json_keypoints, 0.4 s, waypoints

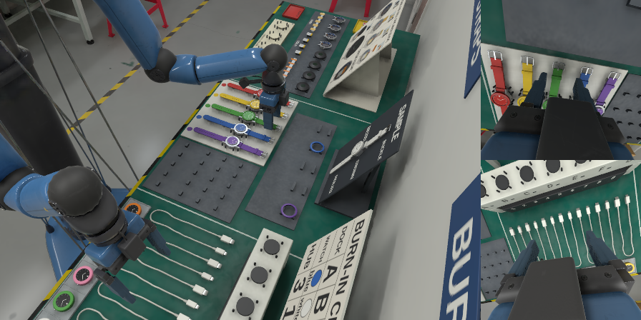R 526 -228 191, 39 0 -92, -2 -100 0, 94. L 504 399 47, 8 1 -100, 7 -100 0, 53. Camera 797 -383 858, -29 56 -78, 88 48 2
{"right": {"points": [480.1, -227.0, 302.2, 527.4, -170.5, 191.6, 525.5, -284.5, 191.3]}, "left": {"points": [494.7, 398.0, 166.5, 506.7, 362.3, 46.8, 501.7, 435.2, 46.9]}}

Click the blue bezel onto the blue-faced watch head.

{"right": {"points": [481.1, -226.2, 301.7, 528.2, -169.8, 191.0, 526.4, -283.8, 190.8]}, "left": {"points": [620.1, 393.9, 159.5, 648.7, 359.0, 42.4, 643.7, 432.0, 42.3]}}
